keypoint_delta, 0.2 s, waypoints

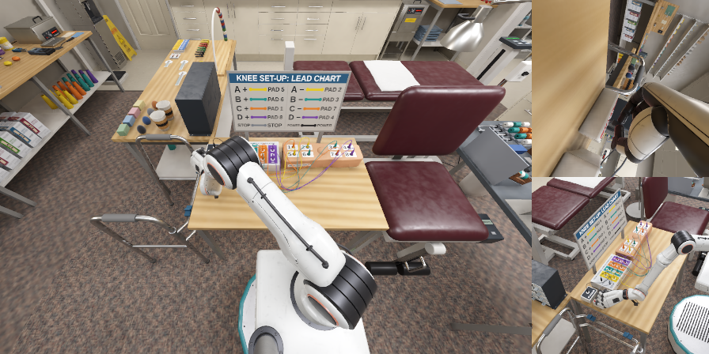R -297 788 709, 25 31 92, -96 1 26, 0, tips 25 53 155, 26 78 157, 9 64 89, -14 62 79, -31 60 72. Base. Head 0 54. Camera 858, 0 81 58, 100 0 0

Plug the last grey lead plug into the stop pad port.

R501503498500501500500501500t505520489i504482488m500501499r500500499l501500500 B500500500 E497498
